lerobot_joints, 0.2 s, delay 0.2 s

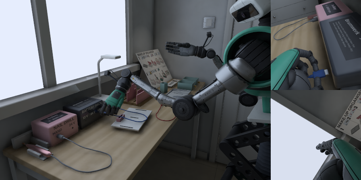R joints 21 14 -10 136 19 -43 99, 534 -78 344, 48 86 17, 87 -48 1, 96, tips 15 -12 123, 21 106 124, 4 106 125, -13 107 122, -28 104 102. L joints 50 6 -3 72 -34 -103 109, 630 367 28, 35 10 -93, 39 -92 5, 5, tips 19 -33 107, 24 -59 109, 7 -45 62, -10 -43 56, -22 -41 51. Torso joints 183. Base. Camera -33 933 417, 62 -73 -29, -77 -64 -1
{"right_j1.pos": 21.0, "right_j2.pos": 13.7, "right_j3.pos": -9.9, "right_j4.pos": 136.4, "right_j5.pos": 19.2, "right_j6.pos": -42.8, "right_j7.pos": 98.7, "right_grip.pos": 100, "right_thumb_x.pos": 14.9, "right_thumb_y.pos": -12.0, "right_thumb_z.pos": 123.1, "right_index_x.pos": 21.1, "right_index_y.pos": 105.6, "right_index_z.pos": 124.2, "right_middle_x.pos": 3.9, "right_middle_y.pos": 106.3, "right_middle_z.pos": 125.3, "right_ring_x.pos": -12.6, "right_ring_y.pos": 106.7, "right_ring_z.pos": 121.6, "right_little_x.pos": -28.1, "right_little_y.pos": 104.4, "right_little_z.pos": 102.2, "left_j1.pos": 50.0, "left_j2.pos": 5.6, "left_j3.pos": -2.8, "left_j4.pos": 71.8, "left_j5.pos": -34.2, "left_j6.pos": -103.4, "left_j7.pos": 109.2, "left_grip.pos": 5, "left_thumb_x.pos": 19.0, "left_thumb_y.pos": -32.5, "left_thumb_z.pos": 106.9, "left_index_x.pos": 23.5, "left_index_y.pos": -58.9, "left_index_z.pos": 108.5, "left_middle_x.pos": 6.7, "left_middle_y.pos": -45.5, "left_middle_z.pos": 62.1, "left_ring_x.pos": -9.8, "left_ring_y.pos": -42.9, "left_ring_z.pos": 55.7, "left_little_x.pos": -22.2, "left_little_y.pos": -41.5, "left_little_z.pos": 50.9, "t1.pos": 182.8, "forward.pos": 0.0, "left.pos": 0.0, "turn_left.pos": 0.0}

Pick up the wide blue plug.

{"right_j1.pos": 21.0, "right_j2.pos": 13.7, "right_j3.pos": -9.9, "right_j4.pos": 136.3, "right_j5.pos": 19.3, "right_j6.pos": -42.8, "right_j7.pos": 98.7, "right_grip.pos": 100, "right_thumb_x.pos": 14.9, "right_thumb_y.pos": -12.0, "right_thumb_z.pos": 123.1, "right_index_x.pos": 21.1, "right_index_y.pos": 105.6, "right_index_z.pos": 124.3, "right_middle_x.pos": 3.9, "right_middle_y.pos": 106.3, "right_middle_z.pos": 125.3, "right_ring_x.pos": -12.6, "right_ring_y.pos": 106.7, "right_ring_z.pos": 121.6, "right_little_x.pos": -28.1, "right_little_y.pos": 104.3, "right_little_z.pos": 102.2, "left_j1.pos": 51.1, "left_j2.pos": 5.7, "left_j3.pos": -3.3, "left_j4.pos": 69.7, "left_j5.pos": -34.4, "left_j6.pos": -103.1, "left_j7.pos": 108.8, "left_grip.pos": 0, "left_thumb_x.pos": 21.6, "left_thumb_y.pos": -43.8, "left_thumb_z.pos": 100.8, "left_index_x.pos": 21.1, "left_index_y.pos": -46.1, "left_index_z.pos": 100.3, "left_middle_x.pos": 6.8, "left_middle_y.pos": -45.5, "left_middle_z.pos": 61.7, "left_ring_x.pos": -10.0, "left_ring_y.pos": -43.7, "left_ring_z.pos": 54.7, "left_little_x.pos": -21.9, "left_little_y.pos": -41.4, "left_little_z.pos": 51.1, "t1.pos": 182.8, "forward.pos": 0.0, "left.pos": 0.1, "turn_left.pos": 0.0}
